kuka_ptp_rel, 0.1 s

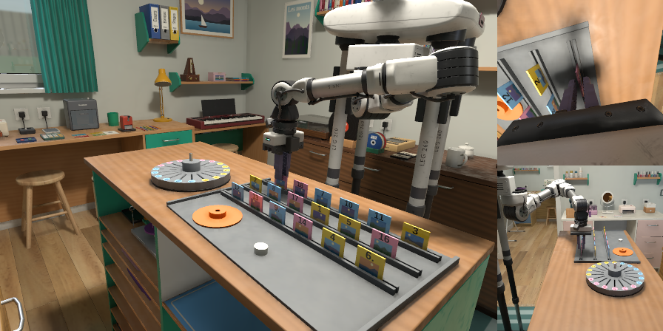R joints -48 105 90 133 79 79 20, 569 -115 56, 0 -1 -100, -97 24 0, 14. Torso joints 625. Base. Camera 1288 346 336, -74 -60 -29, -63 77 2

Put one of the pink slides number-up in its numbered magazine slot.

; hold
